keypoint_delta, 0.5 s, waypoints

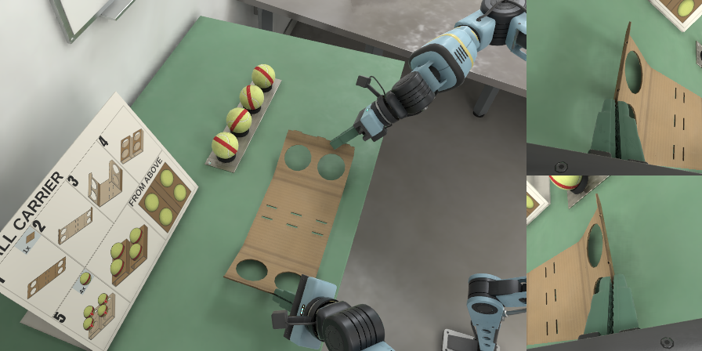R 172 838 725, -73 68 -10, 31 46 83, 2. L 29 839 339, -49 68 54, 30 -45 84, 2. Base. Camera 904, 0 80 60, 100 1 0

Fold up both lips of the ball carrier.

R473457430522527555520512551 L524456570481525447482510451 B500500500
